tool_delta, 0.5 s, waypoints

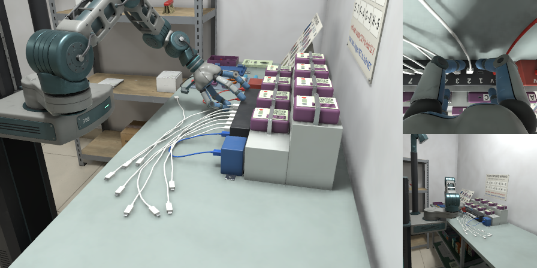R 96 423 1128, 68 71 -17, 66 -50 56, 90, tips 0 -27 158, 31 0 157, 0 82 158, -87 0 157. Base. Camera 1276, 0 44 90, 100 1 0

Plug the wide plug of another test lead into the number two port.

R501500501500500500488t500513500i493500501m500500500r501500501 B500500500
